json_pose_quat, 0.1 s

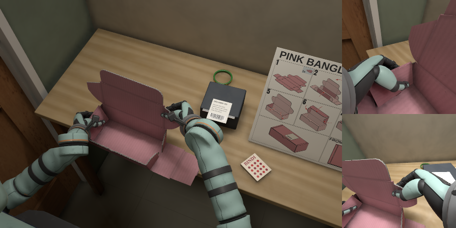R 560 -106 908, -4 82 -56, 99 -4 -14, 0, tips 13 34 104, 17 43 105, 4 43 104. L 518 118 811, 68 -26 -69, -28 -96 9, 22, tips 14 -19 105, 18 -55 106, 3 -53 105. Base. Camera 70 -379 1743, 49 26 -83, 40 -92 -5
{"right": {"position": [0.560, -0.106, 0.908], "rotation": [0.364, -0.661, -0.587, -0.292], "gripper": 0.000, "thumb": [0.013, 0.034, 0.104], "index": [0.017, 0.043, 0.105], "middle": [0.004, 0.043, 0.104]}, "left": {"position": [0.518, 0.118, 0.811], "rotation": [0.096, 0.912, -0.112, 0.382], "gripper": 0.022, "thumb": [0.014, -0.019, 0.105], "index": [0.018, -0.055, 0.106], "middle": [0.003, -0.053, 0.105]}, "base": [0.000, 0.000, 0.000]}

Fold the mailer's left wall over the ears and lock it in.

{"right": {"position": [0.572, -0.106, 0.908], "rotation": [0.375, -0.652, -0.598, -0.276], "thumb": [0.016, 0.062, 0.090], "index": [0.016, 0.023, 0.094], "middle": [0.004, 0.034, 0.099]}, "left": {"position": [0.518, 0.118, 0.810], "rotation": [0.095, 0.912, -0.112, 0.382], "gripper": 0.018, "thumb": [0.013, -0.022, 0.105], "index": [0.018, -0.053, 0.105], "middle": [0.003, -0.052, 0.105]}}
